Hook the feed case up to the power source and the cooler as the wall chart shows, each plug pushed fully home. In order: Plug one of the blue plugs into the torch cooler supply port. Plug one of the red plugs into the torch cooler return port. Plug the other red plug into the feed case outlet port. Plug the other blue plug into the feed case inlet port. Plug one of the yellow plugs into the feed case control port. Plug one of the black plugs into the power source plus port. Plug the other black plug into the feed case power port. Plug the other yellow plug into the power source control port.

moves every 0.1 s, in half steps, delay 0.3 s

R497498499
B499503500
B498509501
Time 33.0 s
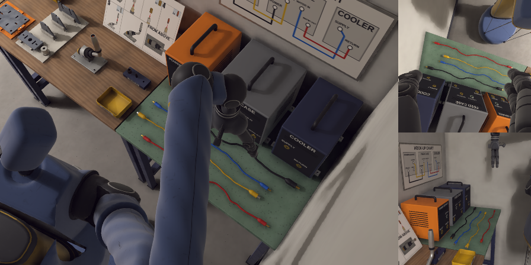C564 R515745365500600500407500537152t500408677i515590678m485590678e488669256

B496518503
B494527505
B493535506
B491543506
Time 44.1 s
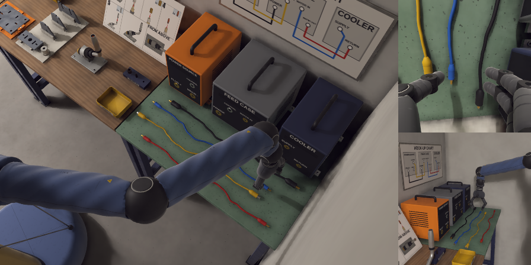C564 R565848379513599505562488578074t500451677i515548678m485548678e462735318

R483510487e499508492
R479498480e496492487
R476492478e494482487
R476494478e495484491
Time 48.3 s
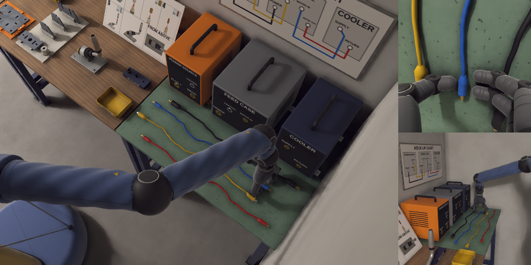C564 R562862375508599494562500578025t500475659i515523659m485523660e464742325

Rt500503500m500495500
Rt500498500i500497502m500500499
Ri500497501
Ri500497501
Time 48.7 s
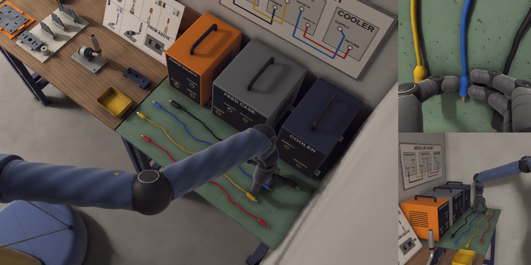C564 R562863375508599494563500578014t500481659i515518659m485516661e464742325

Ri500496501
R492498494
Ri500497501
Rt500503500i500500501m500499500
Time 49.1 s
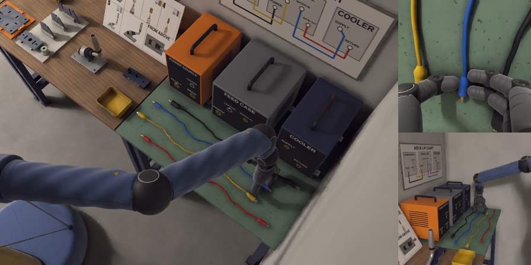C564 R562863375508599494563500578013t500480658i515514659m485516660e464742325

Rt500508497i500497499m500495498
Rt500513494i500493497m500491496
Rt500514493i500491496m500489495
hold
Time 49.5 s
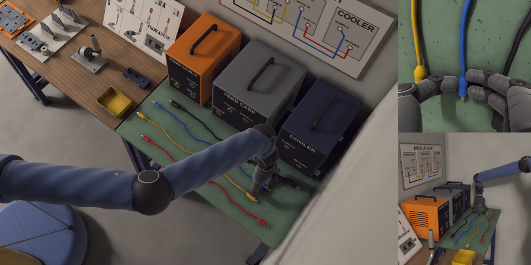C564 R561863375508599494563500578012t500479658i515511659m485516660e464742325

Ri500490496
hold
Rt500512493
hold
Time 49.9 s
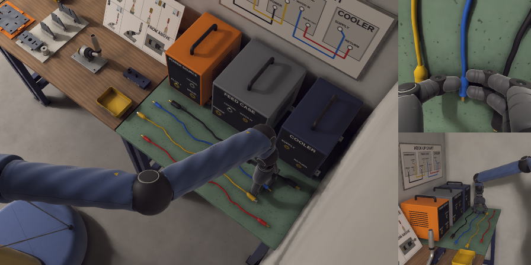C564 R561863375508599494563500578007t500483658i515511659m485514659e464742325

hold
R494494494
R494472494
R492448496500496500500
R494434500500486500500t500509495i500492496m500492497e496460512
R491438499500474500500t500509496e492450509
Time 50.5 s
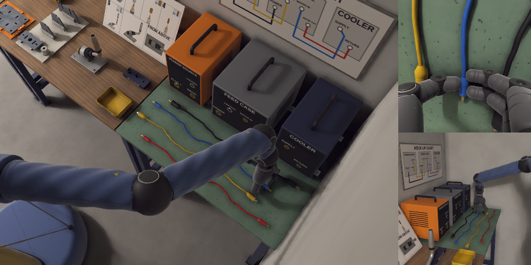C564 R561862374508599494563500578007t500483658i515511660m485514659e464742325

R491452497500466500500e495466504
R492468494500462500500i500491496
R494476496500460500500t500511494i500490495m500491495
R494476496500460500500t500512493i500489494m500489494
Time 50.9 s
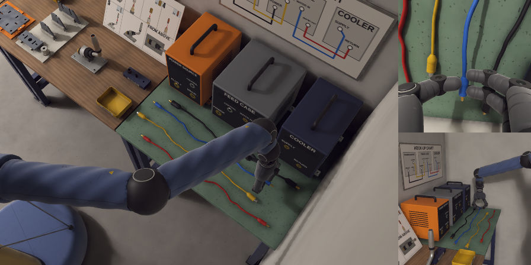C564 R561850375510599495551499586007t500484658i515511660m485514660e463734323

R492476496500462500500t500513493i500488494
R493474498500462500500
R495476497500460500500
R495478497500460500500
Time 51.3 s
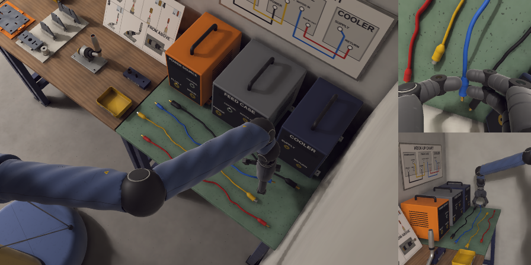C564 R561846374511599498523500597006t500484658i515511660m485514660e461727321

R494478496500462500500
R494478496500462500500
R495476497502460499500t500510495i500490495m500491496
R495476497502460499500
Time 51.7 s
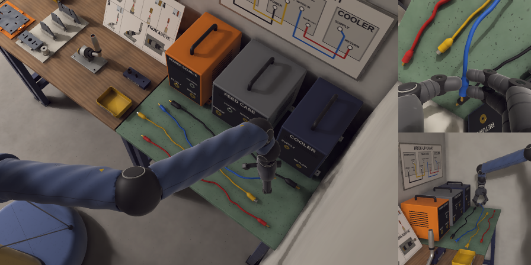C564 R561841374511599500493500600006t500484658i515511661m485514660e459721320

R495478497501462502500t500509495i500491495m500492496
R497476497500462500500
R497476497500460500500
R495476497500460500500
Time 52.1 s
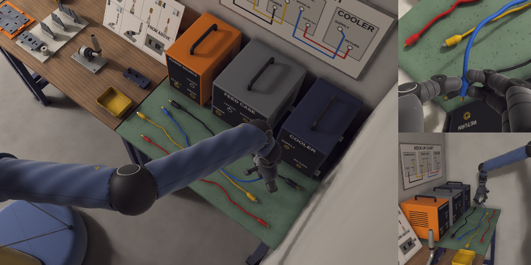C564 R560837373511599504464500593006t500484658i515512661m485514660e457715319

R496476495500462500500t500511494i500490494m500491495
R497476497502462499500t500510495i500490495
R498478501502462499500t500509495i500491495m500492496
R504480505500464500500
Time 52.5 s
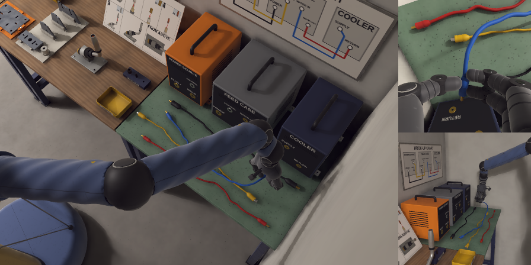C564 R560833373509599507438500578006t500484658i515512661m485514660e455710320

R513488519500472500500
R521496531500480500500
R525502538500490500500
R527506535
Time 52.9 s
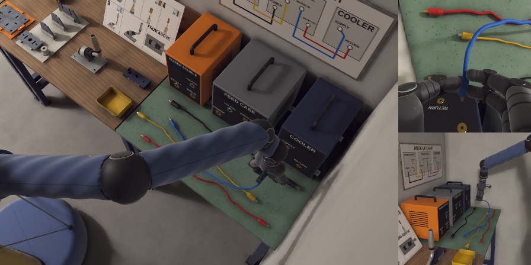C564 R561829374507599509419500558006t500484658i515512661m485514660e454706323

R523506530
R516502524
R507498515
hold
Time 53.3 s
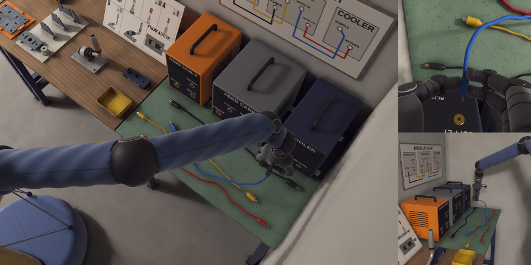C564 R567831383505599509415500553006t500484658i515512661m485514660e457710334

hold
hold
hold
R499496503
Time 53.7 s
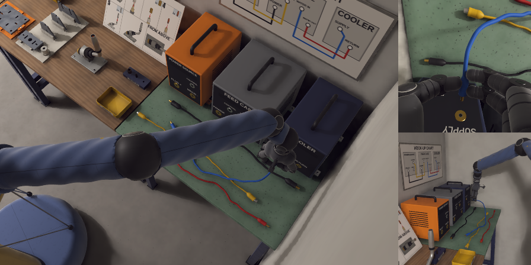C564 R569832386506599509415500553006t500484658i515512661m485514660e458712339

R502494506
R502492506
R499492504
R499492504
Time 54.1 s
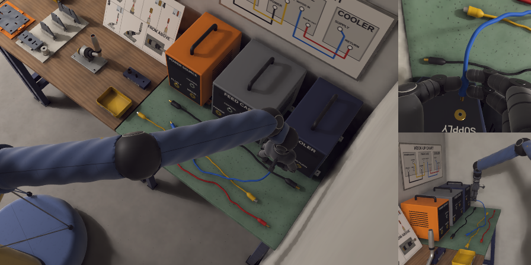C564 R570832386506599510415500553006t500484658i515512661m485514660e458712339

R502492506
R502494506501502497500
R500494506
R500494506
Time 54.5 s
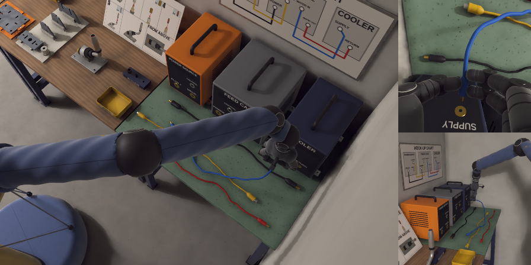C564 R571831388506599510415500553006t500484658i515512661m485514660e458713341

R500494506
R500494506
R500492506
R500492506
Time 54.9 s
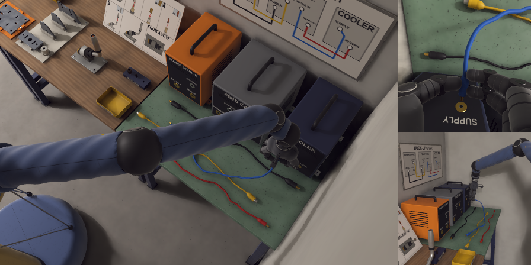C564 R572831390507599510416500554006t500484658i515512661m485514660e459713343

R502494506500502500500
R503494508
R502496506
R502496506
